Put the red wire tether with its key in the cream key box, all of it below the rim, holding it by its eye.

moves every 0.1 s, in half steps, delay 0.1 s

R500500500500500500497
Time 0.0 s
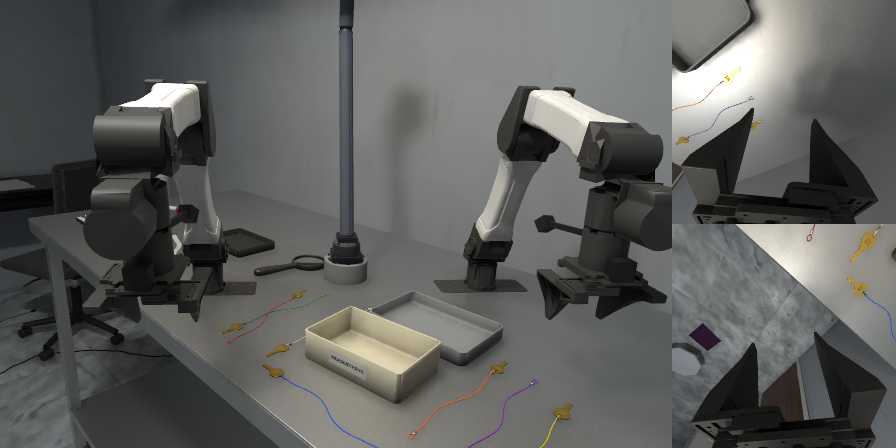C516 R444576396501600502600499507075 L592578407499600502600500508075

R503502509500504500500
R511504523500512500483
R519508543499522501500
R529512558499530501475
R537518570496534501500
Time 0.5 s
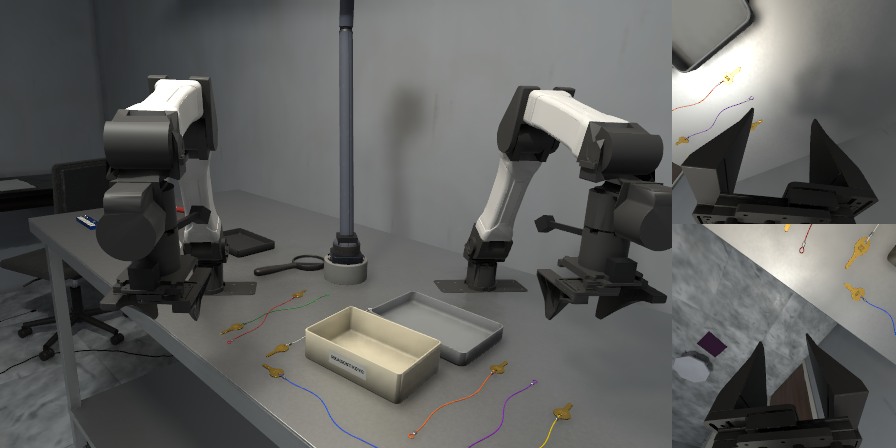C516 R447577401500600503600500497044 L592578407499600502600500508075

R539524574496536501493
R537536575496536501500
R533548571497538500500
R528554560497534500500
R518552544497530500500
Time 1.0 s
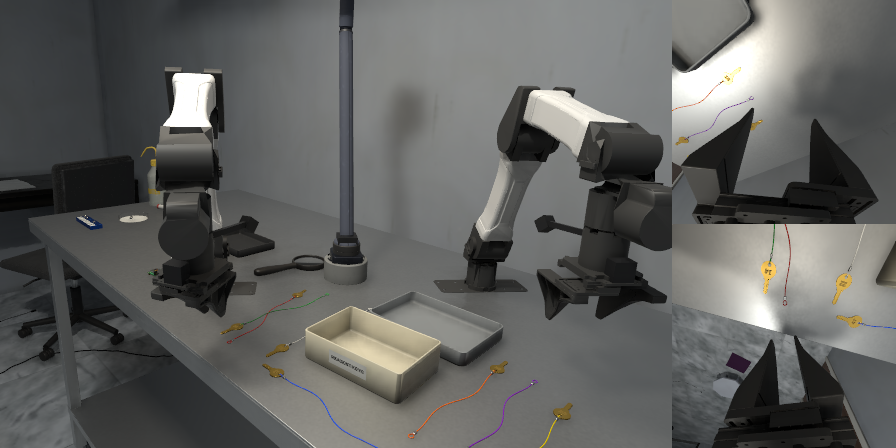C516 R456586419500600501594500467026 L592578407499600502600500508075

R512540527497522500500
R510530516499516501500
R507518507499510501500
hold
hold
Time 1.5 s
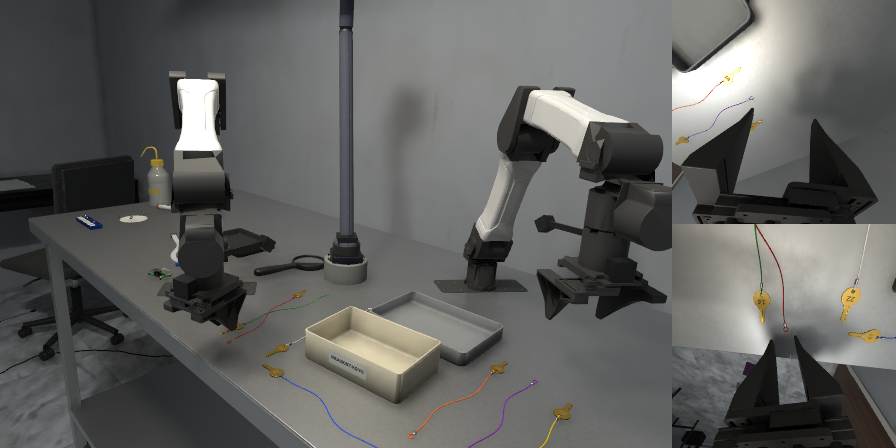C516 R459594425500600501588500453026 L592578407499600502600500508075

hold
R501516499
R503532497
R503540500
R501538501
R500530503
